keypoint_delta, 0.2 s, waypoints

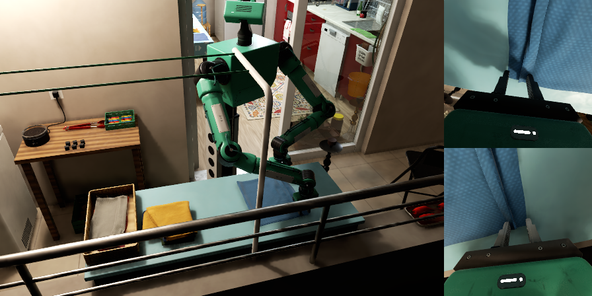R 410 1194 1157, 9 100 2, 97 -9 23, 35. L 329 1193 1434, 11 99 2, -97 11 -23, 39. Base. Camera 2013, 0 58 82, 100 -1 0

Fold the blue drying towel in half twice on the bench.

R513499501491498499492502499 L508500502506499501498500499 B500500500
